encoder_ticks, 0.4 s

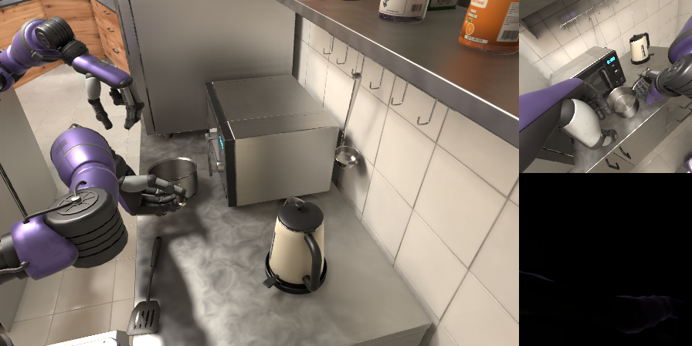R joints 99 -12 -96 96 -125 108 110, 691 140 117, 97 -17 -15, -17 -10 -98, 6, tips 25 63 217, 36 95 218, 6 96 219, -22 96 214, -49 101 192. L joints 136 92 -100 136 97 -75 39, 519 451 250, 0 -18 -98, -98 21 -3, 46, tips 26 -46 218, 41 -118 220, 11 -118 220, -17 -71 116, -37 -68 104. Torso joints 402. Camera 728 -747 829, 20 78 -59, 97 -25 0
3172,1911,951,3143,630,3272,3303,6,25,63,217,36,95,218,6,96,219,-22,96,214,-49,101,192,3599,3094,913,3593,3155,1190,2487,46,26,-46,218,41,-118,220,11,-118,220,-17,-71,116,-37,-68,104,402

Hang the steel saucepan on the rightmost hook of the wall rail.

3209,1981,970,3240,608,3258,3297,0,29,87,209,36,86,215,7,90,216,-21,88,211,-48,95,191,3599,3094,912,3595,3155,1190,2488,46,27,-46,218,41,-118,220,11,-118,220,-17,-71,115,-37,-68,105,403
